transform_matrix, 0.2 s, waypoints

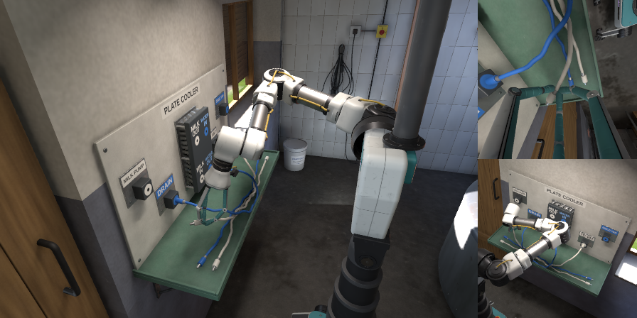R 501 95 129, 26 23 -94, -67 74 0, 3, tips 0 -12 199, 4 5 199, -1 6 195. Base. Camera 99 709 782, 35 -79 -50, -92 -38 -4
matrix: -0.696 -0.670 0.259 0.501 -0.628 0.742 0.235 0.095 -0.349 0.001 -0.937 0.129; gripper: 0.003; thumb: 0.000 -0.012 0.199; index: 0.004 0.005 0.199; middle: -0.001 0.006 0.195
base: 0.000 0.000 0.000

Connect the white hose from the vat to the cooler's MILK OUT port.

matrix: -0.851 -0.432 0.300 0.488 -0.408 0.902 0.141 0.042 -0.331 -0.003 -0.944 0.177; gripper: 0.075; thumb: 0.000 0.032 0.176; index: -0.046 -0.027 0.161; middle: 0.040 -0.023 0.166
